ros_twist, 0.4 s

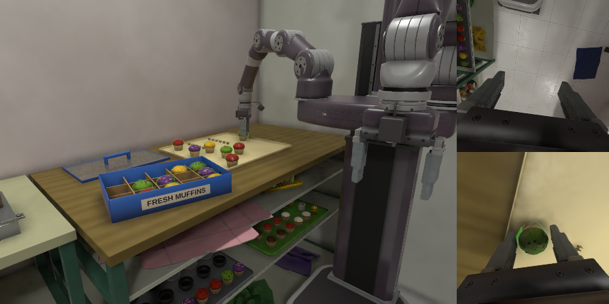R -108 -637 47, 1 1 -100, 88 48 1, 59. L 465 175 173, 0 0 -100, 0 100 0, 94. Base. Camera 967 282 358, -69 -67 -28, -69 72 -2

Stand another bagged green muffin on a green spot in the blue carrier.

right_twist: {linear: {x: -0.001, y: -0.001, z: -0.001}, angular: {x: -0.01, y: 0.01, z: 0.00}}
right_gripper: {position: 0.053}
left_twist: {linear: {x: 0.000, y: 0.000, z: 0.000}, angular: {x: 0.00, y: 0.00, z: 0.00}}
left_gripper: {position: 0.094}
cmd_vel: {linear: {x: 0.000, y: 0.000}, angular: {z: 0.000}}
